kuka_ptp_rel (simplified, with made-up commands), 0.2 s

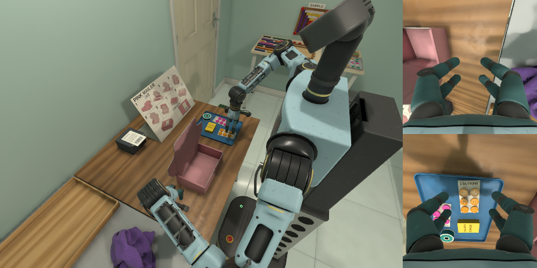R joints 88 70 -125 124 67 -60 -35, 337 -274 841, 0 0 -100, -9 100 0, 73, tips 18 -44 130, 19 45 130, -19 46 130, -19 -45 130. L joints -3 54 -3 114 73 -91 -67, 381 294 901, 0 -34 -94, 0 94 -34, 35, tips 19 26 131, 19 -25 131, -19 -26 131, -19 26 131. Torso joints 755. Base. Camera 142 546 1636, 30 -62 -72, -90 -44 0

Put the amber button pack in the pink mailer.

R: PTP_REL {A1 -1.85, A2 -0.92, A3 0.17, A4 -1.51, A5 -0.96, A6 1.36, A7 0.23}
R: GRIP(58.0)
R: SET_thumb({thumb_x 0.0, thumb_y 4.0, thumb_z 1.1})
R: SET_index({index_x 0.0, index_y -4.2, index_z 1.8})
R: SET_middle({middle_x 0.0, middle_y -4.2, middle_z 1.8})
R: SET_ring({ring_x 0.0, ring_y 4.3, ring_z 3.5})
L: PTP_REL {A1 0.05, A2 0.03, A3 0.04, A4 0.04, A5 0.07, A6 -0.08, A7 0.05}
